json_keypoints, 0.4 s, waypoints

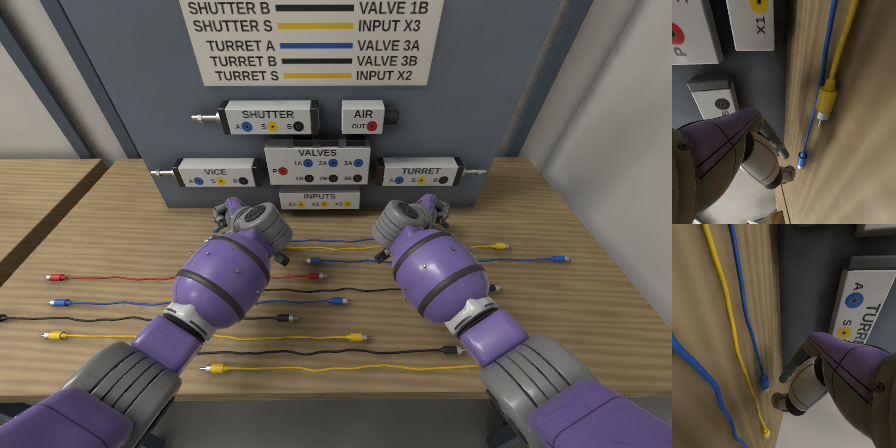R 646 -252 37, 4 -83 -56, 100 4 1, 9, tips 15 27 123, 16 59 124, 6 43 73, -10 40 66. L 634 270 36, 1 83 -56, -100 1 -1, 5, tips 16 -32 123, 16 -59 124, 6 -44 74, -10 -40 66. Base. Head 0 45. Camera 164 0 526, 71 0 -70, 0 -100 0
{"right": {"points": [640.3, -152.8, 104.1, 631.3, -252.5, 36.4, 660.0, -251.2, 36.7], "thumb": [15.3, 27.3, 123.4], "index": [15.9, 59.0, 124.0], "middle": [6.5, 43.2, 73.4], "ring": [-9.9, 40.4, 65.6]}, "left": {"points": [632.6, 170.5, 102.8, 621.7, 270.1, 35.6, 646.5, 269.9, 35.8], "thumb": [15.5, -31.6, 123.3], "index": [16.4, -59.0, 124.2], "middle": [6.4, -43.9, 73.9], "ring": [-10.2, -40.1, 65.9]}, "base": [0.0, 0.0, 0.000], "head": [0.000, 0.780]}

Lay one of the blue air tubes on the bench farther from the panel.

{"right": {"points": [640.8, -152.6, 99.4, 632.6, -252.5, 32.2, 659.2, -251.3, 32.4], "thumb": [15.3, 29.0, 124.1], "index": [15.0, 63.7, 125.3], "middle": [6.5, 43.2, 74.9], "ring": [-9.9, 40.3, 65.4]}, "left": {"points": [630.5, 171.3, 98.3, 618.3, 271.4, 31.5, 647.8, 271.0, 32.0], "thumb": [15.5, -29.6, 124.3], "index": [14.8, -64.1, 125.1], "middle": [5.4, -43.8, 74.2], "ring": [-10.2, -40.1, 65.4]}, "base": [-0.5, -0.1, 0.000]}
